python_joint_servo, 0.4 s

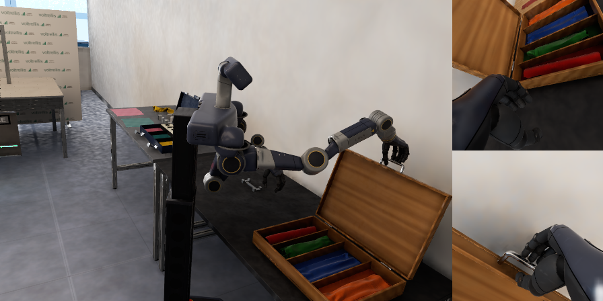R joints -3 96 -33 25 48 -72 -12, 743 -22 1285, 13 8 -99, 84 51 16, 26, tips 15 26 124, 21 67 125, 4 67 125, -13 68 122, -28 70 109. L joints 29 -11 -20 145 22 -105 -32, 294 152 1030, -1 -1 -100, -84 54 0, 44, tips 15 -17 125, 21 -76 125, 4 -76 125, -12 -77 122, -28 -79 109. Torso joints 686. Base. Camera 69 -1441 1799, 0 94 -35, 100 4 8
right.servo_j([-0.056, 1.684, -0.584, 0.435, 0.833, -1.251, -0.214])
right.gripper.move(0.026)
right.move_thumb(0.015, 0.026, 0.124)
right.move_index(0.021, 0.067, 0.125)
right.move_middle(0.004, 0.067, 0.125)
right.move_ring(-0.013, 0.068, 0.122)
right.move_little(-0.028, 0.070, 0.109)
left.servo_j([0.510, -0.200, -0.341, 2.525, 0.381, -1.830, -0.566])
left.gripper.move(0.044)
left.move_thumb(0.015, -0.017, 0.125)
left.move_index(0.021, -0.076, 0.125)
left.move_middle(0.004, -0.076, 0.125)
left.move_ring(-0.012, -0.077, 0.122)
left.move_little(-0.028, -0.079, 0.109)
torso.move(0.686)
base.move(0.000, 0.000, 0.000)

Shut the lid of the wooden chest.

right.servo_j([-0.055, 1.671, -0.583, 0.438, 0.831, -1.242, -0.217])
right.move_middle(0.004, 0.066, 0.125)
right.move_ring(-0.013, 0.067, 0.122)
right.move_little(-0.028, 0.069, 0.109)
left.servo_j([0.510, -0.199, -0.342, 2.524, 0.381, -1.830, -0.565])
left.move_thumb(0.014, -0.016, 0.125)
